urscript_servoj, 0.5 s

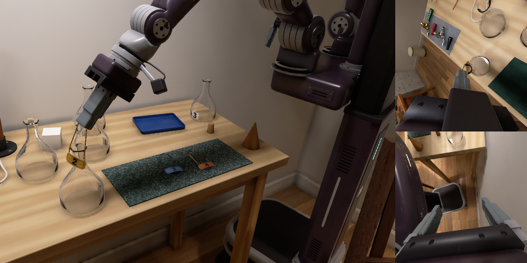R joints 4 -7 17 141 42 39 59, 266 -107 226, 1 42 -91, 99 -12 -5, 94. L joints 79 50 -1 81 2 12 -76, 182 809 193, 12 60 -79, 12 -80 -59, 0. Torso joints 678. Base. Camera -332 1117 477, 55 -70 -45, -75 -65 10
servoj([0.0634, -0.1275, 0.2919, 2.4591, 0.7358, 0.6764, 1.0241]) # right
rq_move(0) # right
servoj([1.3788, 0.8747, -0.0152, 1.4093, 0.0289, 0.2119, -1.3280]) # left
rq_move(255) # left
set_torso([0.678])
set_base([0.000, 0.000, 0.0000])

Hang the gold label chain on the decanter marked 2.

servoj([1.3650, 0.8672, 0.0478, 1.4962, 0.0169, 0.1410, -1.3110]) # left
set_base([0.000, 0.000, -0.0003])
